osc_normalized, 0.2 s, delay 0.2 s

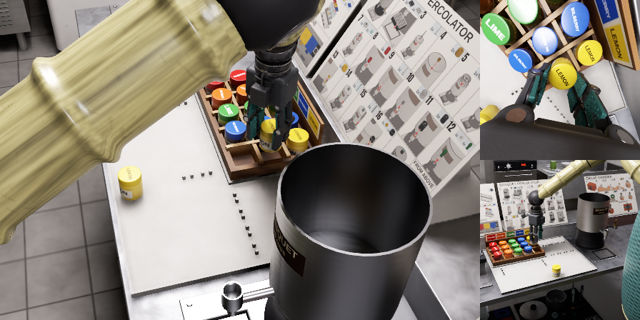R 801 -31 103, 0 0 -100, 36 -93 0, 43. Camera 232 -666 842, 45 56 -69, 80 -60 2

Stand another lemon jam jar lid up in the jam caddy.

[0.008, 0.001, -0.043, 0.000, 0.000, 0.000, 0.40]
